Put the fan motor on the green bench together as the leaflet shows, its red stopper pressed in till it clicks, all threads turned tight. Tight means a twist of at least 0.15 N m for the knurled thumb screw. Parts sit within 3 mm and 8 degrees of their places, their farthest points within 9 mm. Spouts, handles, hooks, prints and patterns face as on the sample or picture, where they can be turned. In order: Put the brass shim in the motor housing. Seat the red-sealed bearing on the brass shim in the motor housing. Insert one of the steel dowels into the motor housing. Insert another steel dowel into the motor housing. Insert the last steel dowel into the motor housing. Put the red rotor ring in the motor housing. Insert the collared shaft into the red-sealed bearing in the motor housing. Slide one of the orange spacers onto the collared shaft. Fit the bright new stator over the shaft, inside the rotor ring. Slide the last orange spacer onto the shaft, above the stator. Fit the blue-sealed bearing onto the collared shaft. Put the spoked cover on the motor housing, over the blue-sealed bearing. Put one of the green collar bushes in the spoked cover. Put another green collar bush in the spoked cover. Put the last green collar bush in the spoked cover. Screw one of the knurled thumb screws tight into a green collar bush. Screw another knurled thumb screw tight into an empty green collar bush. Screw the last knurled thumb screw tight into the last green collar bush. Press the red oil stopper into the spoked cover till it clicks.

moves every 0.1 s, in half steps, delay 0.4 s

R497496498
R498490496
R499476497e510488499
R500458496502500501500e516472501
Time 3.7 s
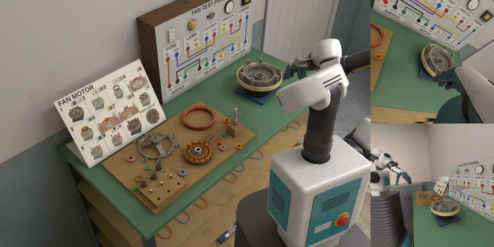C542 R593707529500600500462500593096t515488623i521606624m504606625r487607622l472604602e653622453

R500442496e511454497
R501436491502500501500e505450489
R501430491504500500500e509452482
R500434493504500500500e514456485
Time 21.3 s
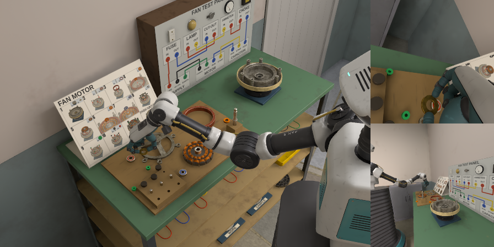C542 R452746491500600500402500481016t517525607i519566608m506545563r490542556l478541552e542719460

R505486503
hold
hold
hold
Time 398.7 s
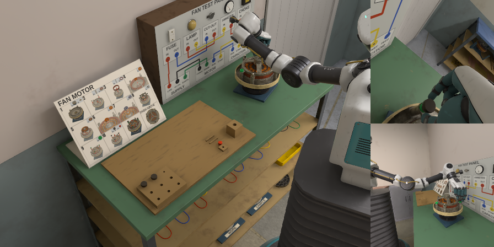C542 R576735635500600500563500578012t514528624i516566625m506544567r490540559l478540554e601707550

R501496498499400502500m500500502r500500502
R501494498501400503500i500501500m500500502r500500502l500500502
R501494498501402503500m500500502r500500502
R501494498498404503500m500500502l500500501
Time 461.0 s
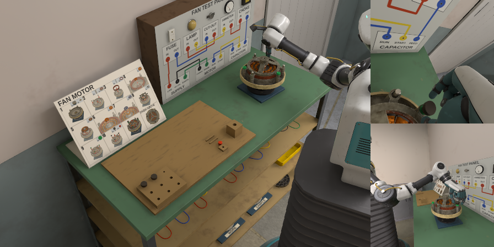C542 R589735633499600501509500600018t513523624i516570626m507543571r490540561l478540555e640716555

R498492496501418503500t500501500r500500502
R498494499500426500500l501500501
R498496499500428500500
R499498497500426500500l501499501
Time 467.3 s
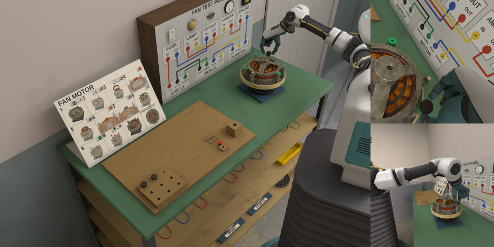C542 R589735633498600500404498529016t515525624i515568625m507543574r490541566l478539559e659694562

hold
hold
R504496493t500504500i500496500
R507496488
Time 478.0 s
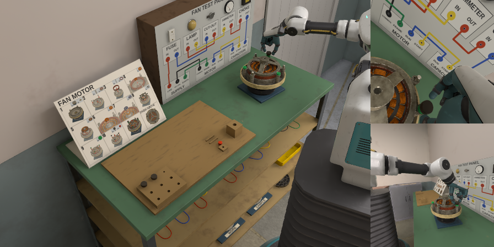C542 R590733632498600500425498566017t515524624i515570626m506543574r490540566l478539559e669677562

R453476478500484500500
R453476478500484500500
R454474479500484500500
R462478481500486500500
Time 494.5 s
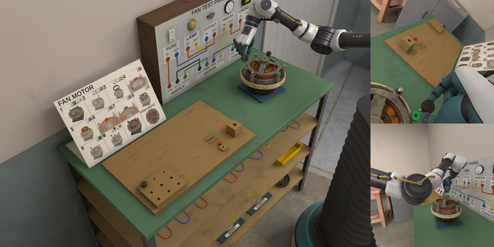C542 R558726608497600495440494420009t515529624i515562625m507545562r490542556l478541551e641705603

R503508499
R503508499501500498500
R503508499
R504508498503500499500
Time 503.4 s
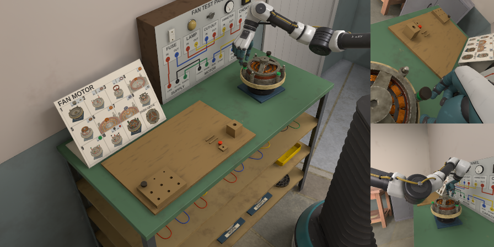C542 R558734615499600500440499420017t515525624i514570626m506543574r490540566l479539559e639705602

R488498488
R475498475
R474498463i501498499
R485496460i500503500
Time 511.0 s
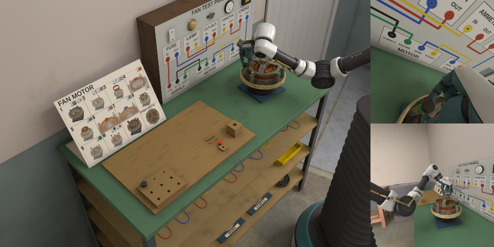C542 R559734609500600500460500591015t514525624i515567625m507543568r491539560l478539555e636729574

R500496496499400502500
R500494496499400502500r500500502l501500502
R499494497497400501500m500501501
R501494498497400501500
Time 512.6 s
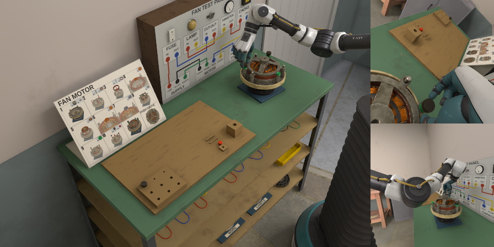C542 R559734610500600500440500420016t515525624i515569625m506544574r491540566l479539560e641708602

Rt500504500
R503498499500504500500t500503500i500496500
R503496499500532500500t500498500
R504496498500564500500t500499500i500499500
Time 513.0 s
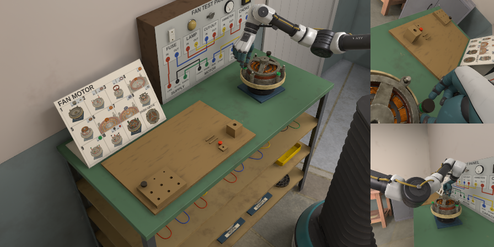C542 R559734610500600500440500420013t515527624i515567625m506544574r491540566l479539560e641708601

R506496499500582500500t501513496i502488496m500500498r500501498l500500498
R506496499500586500500t503526491i504476490m500500497r500500497
R503496499502586501500t504533486i505468484m500500497l500500497
R501496498502586501500m500500497r499500497
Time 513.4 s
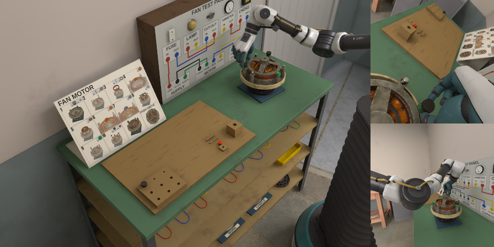C542 R558735610500600500434500425011t515529624i515564626m506544574r491540566l479539560e643709602

R501496498500584500500t507528489i504471487m500500497r500500497l501500498
R503494499500586500500t508521493i501480492m500500497r500500497l501501498
R503496499500586500500t510517495i500483494m500500497r500500497l501501498
R503496499502586501500t510519494m500500497r500500497l500500498
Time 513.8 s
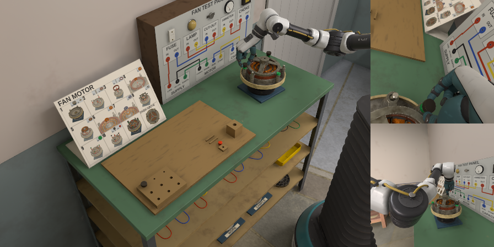C542 R559735610500600500402500481007t511531623i518563625m507544571r491540564l479540557e657712608

R503494499503586499500i502482494m500500497l500500498
R503496499501586498500t508523492i504479492m500500497r500501497l500500498
R503496499501586498500t508526490i505475490m500500497l500501498
R504496498503580499500t506521493i503480493r500501499
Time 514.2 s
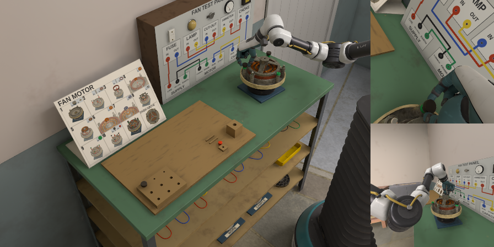C542 R559735609500600499408500539008t512531624i516563625m507544567r490540560l479540555e654722599

R502494497503552499500t503507498i500493498m500500501r500499501l500500501
Rt502498500i498501500m500500502
Rt503496501i499503500
Ri499503500
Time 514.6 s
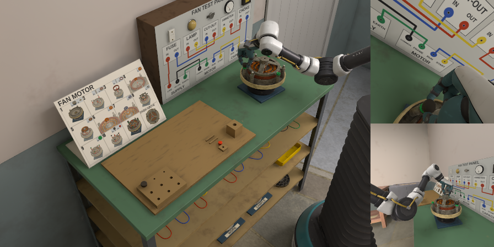C542 R559735609500600499440501580007t512531623i518562625m507544564r491541557l479541552e642729581

R504496498t501498500i498502499
R501498498500502500500
R501498498
R501496498500494500500
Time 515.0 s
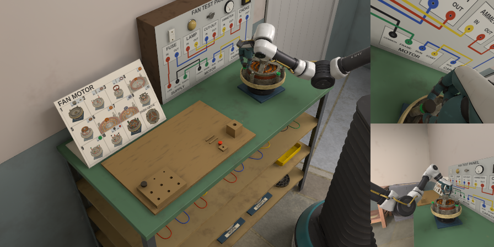C542 R559735609500600500460500592012t512528624i517566625m507544565r491540558l479541553e636729574

R503496499500460500500t501499501i500500501m500500502r500500503l501499502
R503496499500424500500t502499501i500501501r500500504l501498503
R503496502502406501500m500497505r500499503l501498503
R503494499500400500500m500498505r500500502l500499502
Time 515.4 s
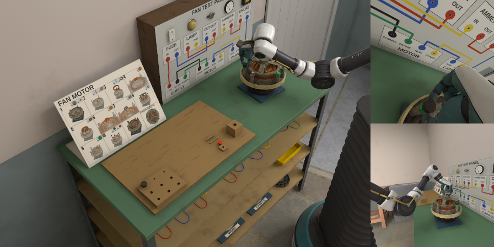C542 R559735609500600500461500592013t513527624i515567624m507544565r491540558l479541553e636729574

R501494498499400502500r500500502l500500502
R502494497499398502500
R502496497499400502500m500501502r499500502l500500502
R501494498497400501500
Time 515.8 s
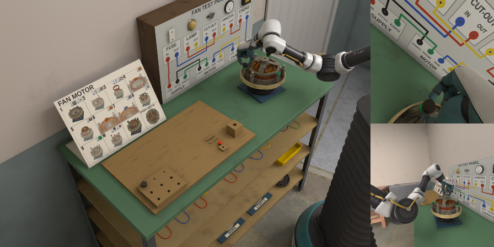C542 R559735610500600500426500568015t514526624i515568625m507543568r491539562l479539556e645728586

R499494497497402501500
R498494499499404502500m499501501r500501501
R498496499499402502500m499501501r500501501
R499496497499406502500m500501501r500501501
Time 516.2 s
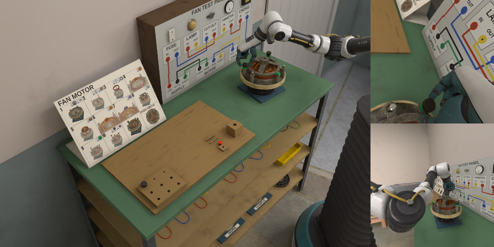C542 R559735610501600501400501496014t515526625i515568625m507542572r490539564l479539558e657717605

R501494494499434502500
R503494495500470500500
hold
hold
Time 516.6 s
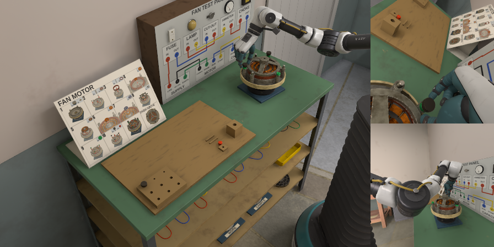C542 R559735610500600500425500434015t515526625i515568625m506543573r490540565l479539559e649710605

hold
hold
Rt500506500i500495500
hold
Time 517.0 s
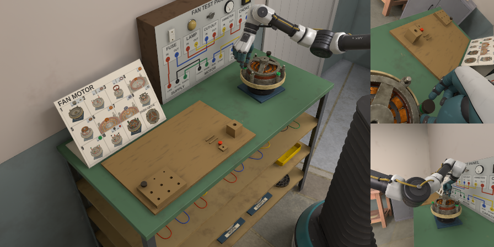C542 R558735609500600500441500419015t515526625i515568625m507543574r490540566l479539559e641708601

R503496499t500506500i500494500
Rt501505499i501494499
Rt502518494i503482494m500500498r500500498l500501499
Rt504529488i506470487m500500497r500500497l501500497
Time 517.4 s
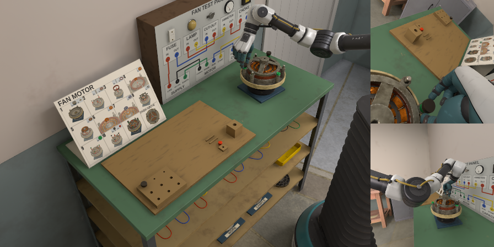C542 R559735610500600500440500420011t515529625i515566626m507543574r490540566l479539559e641708601

Rt504533484i506466483m500500497r500500497l501501497
Rt504534484i507465483m500500497r500500497
R504496498500504500500m500500497r500500497l501500498
R504496498502530501500t504533485m500500497r500500497l500500498
R504496498502562501500t503531487i506468485m500500497r500500497l500500498
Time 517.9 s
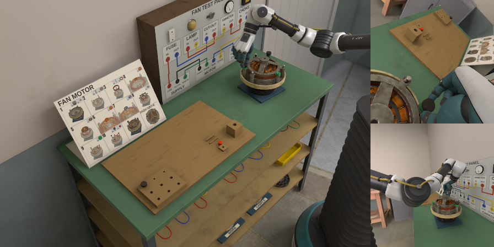C542 R558735610500600500440500420007t515532624i515564626m507544572r490540564l479539558e641708601

R506496499500580500500t503526490i505473489m500500497r500501497l500500498
R506496499500586500500t506529488i505470487m500500497l500501498
R503496499500586500500t510531486i506467484m500500497r500501498
R502496501502586501500t512533485i507466483l500501499
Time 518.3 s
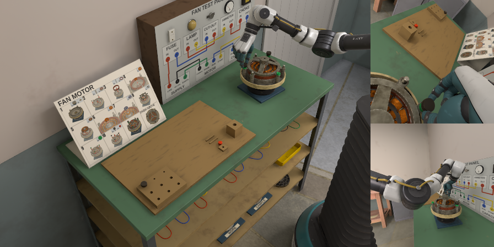C542 R558735610500600500434500425006t515532624i515563625m507544568r490540561l479539555e643709602

R502496501502586501500m500501498r500501499l500501499
R503494499502586501500t513533485
R503494499500568500500i506467484r499501499l500501499
R503494499500546500500
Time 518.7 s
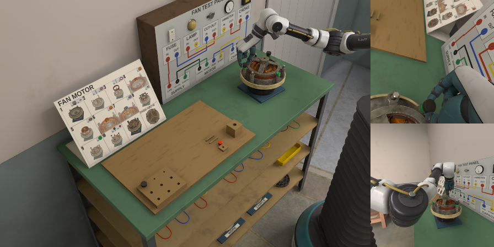C542 R559735609500600500402500479005t508533623i516563625m507544564r490541557l479540552e656712608

R504494500500532500500t515534484i506468484r500501499
R504494500503530499500
R503494499503530499500
R504494498501530498500
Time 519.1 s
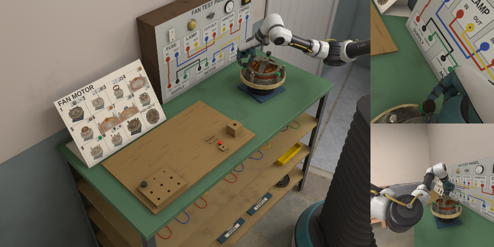C542 R559735609500600499405500530006t508532624i516562625m507545563r490542556l478542551e656721601

R503494499500528500500t518534484
R503496499500494500500
Rt521535484
hold
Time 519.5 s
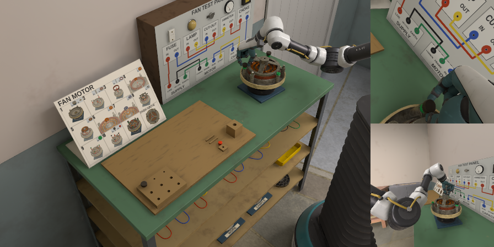C542 R559735609500600500413500549006t507533623i516562625m507545563r490543556l478542551e652725595

hold
hold
Rt515524492i503479492
Rt504506499i501495499
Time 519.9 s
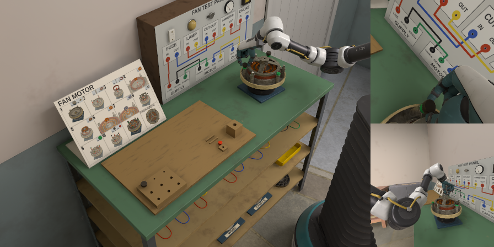C542 R559735610499600500412500548006t508532623i516561625m507545563r490543556l478542551e651725594

Rt500498500i499501500
Rt500496500i499503500
Rt502492500i499506500m500500501r500500501l500500501
Rt505492500i498508499m500499505r500500503l500498504
Rt505496501i498505500m500499506r500499504l500499503
Rt505499501i499501500m499500506r500498507l501498505
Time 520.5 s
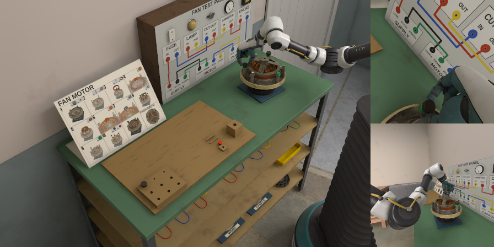C542 R559735610500600500412500548008t507531624i518563626m507545563r490543556l478542551e651725594

R502492497t503501500m499500506r500499504l500500503
R502480497t502501500m500500505r499501503l500500503
R501468498t501499500i500501500m500499503r500500502l500500502
R501462498m500500502r500500502
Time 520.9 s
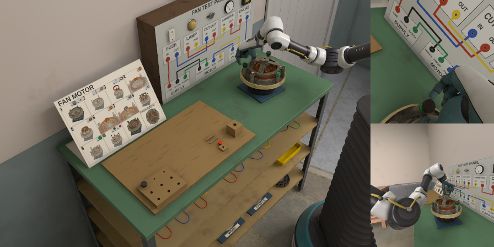C542 R559735610500600500413500548019t512523624i515571625m507544568r490542559l478540554e651725594

R502466497l501500501
R502478497r500499501l501500501
Rr500499501
Rl500499501
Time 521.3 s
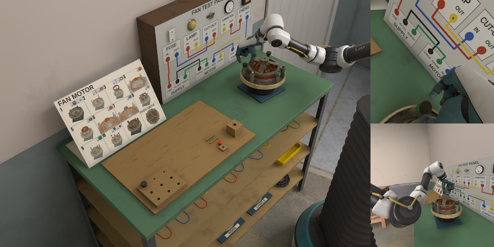C542 R559731610500600500413500548018t515523624i515571625m506543573r490541564l478540558e650724594

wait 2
B502502500
B506506500
B511512500
B516519500
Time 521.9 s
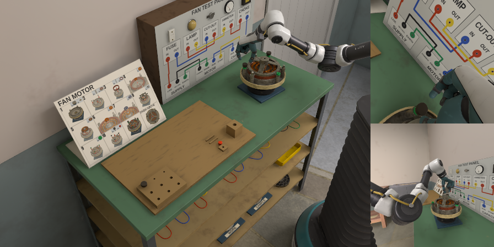C542 R559728609500600500412500548020t515523624i515571625m506544574r490540566l478539559e648723595

B522525500
B527530500
B531534500
B534538500
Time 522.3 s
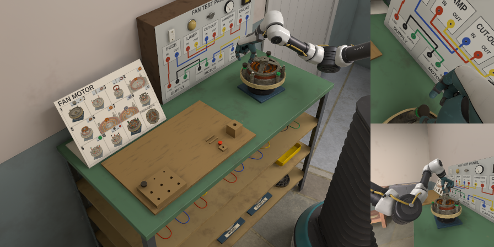C542 R558728608500600500413500548020t515523624i515571625m506544574r490540566l478539560e646723592

B538542499
B542546499
B545550500
B546551500
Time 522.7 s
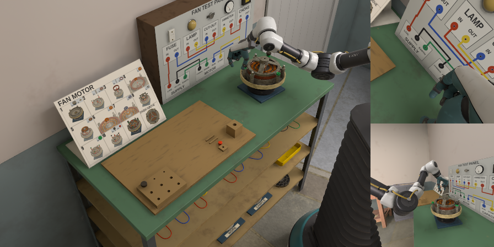C542 R547728594500600500412500548020t515523624i515571625m506544574r490540566l478539560e636723579

B548554500
B548554500
B548554500
B548553499
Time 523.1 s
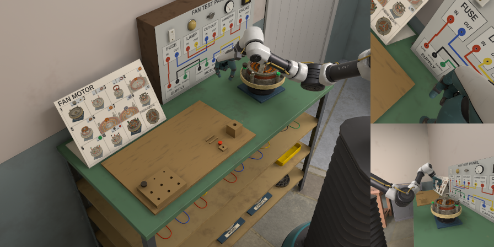C542 R531728574500600500413500549020t515523624i515571625m506544574r490540566l478539560e620723559

B547552499
B546551500
B544549500
B541545500
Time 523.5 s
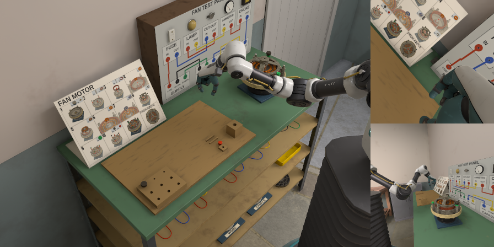C542 R514728552500600500413500549020t515523624i515571625m506544574r490540566l478539560e601723534

B538542500
B533537500
B529533499
B525528499
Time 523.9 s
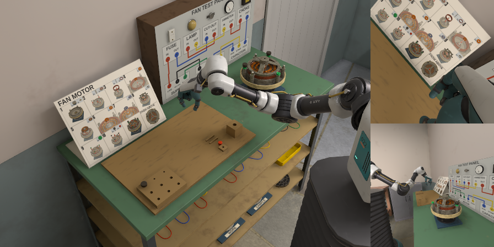C542 R495728529500600500413500549020t515523624i515571625m506544574r490540566l478539560e583723512

B521523500
B515517500
B510511500
B505505500
